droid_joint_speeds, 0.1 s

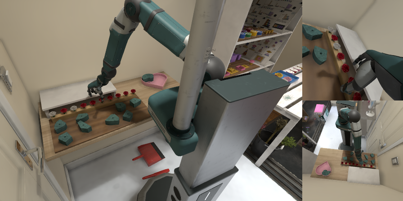R joints -37 54 102 -14 -4, 523 359 113, 3 -3 -100, 77 63 0, 50, tips 15 2 124, 15 91 125, 6 43 74. Torso joints 833. Base. Camera -331 417 734, 70 -36 -61, -41 -91 6

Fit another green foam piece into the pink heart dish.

[-0.41, 0.18, -0.32, 0.15, -0.08, 0.48, 0.000, 0.000, 0.000, 0.000, 0.000, 0.000, 0.000, 0.000, 0.000, 0.000, 0.000, 0.000, 0.00]
